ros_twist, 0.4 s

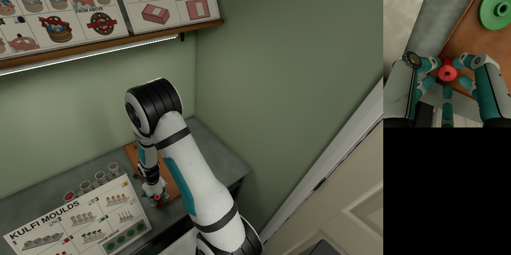R 456 35 42, -1 0 -100, -38 -92 0, 43, tips 0 -30 147, 28 -9 147, 17 24 147, -17 24 147, -28 -9 146. Base. Camera 10 140 912, 59 -42 -69, -57 -82 0

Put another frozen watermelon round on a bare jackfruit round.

twist: {linear: {x: 0.000, y: 0.000, z: -0.017}, angular: {x: 0.00, y: 0.00, z: 0.00}}
gripper: {position: 0.041}
thumb: {thumb_x: 0.000, thumb_y: 0.004, thumb_z: 0.000}
index: {index_x: -0.005, index_y: 0.002, index_z: 0.000}
middle: {middle_x: -0.003, middle_y: -0.006, middle_z: 0.000}
ring: {ring_x: 0.003, ring_y: -0.005, ring_z: 0.000}
little: {little_x: 0.002, little_y: 0.000, little_z: 0.000}
cmd_vel: {linear: {x: 0.000, y: 0.000}, angular: {z: 0.000}}
